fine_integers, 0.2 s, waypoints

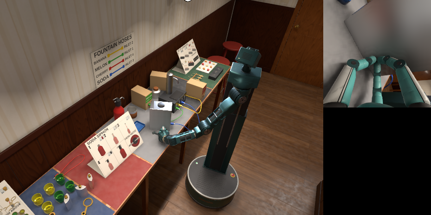R 199 -507 905, -89 -40 -22, -45 69 57, 5, tips 0 -12 153, 9 5 152, -10 6 153. Base. Camera 1504 -56 2286, -72 -26 -64, -37 93 4
19919,-50651,90464,8945,-15575,-1427,547,0,-1190,15275,871,503,15195,-966,558,15265,0,0,0

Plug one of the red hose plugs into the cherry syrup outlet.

18032,-50853,90174,8946,-15637,-1531,803,0,-1157,15259,1193,689,15425,-970,589,15297,23,0,16
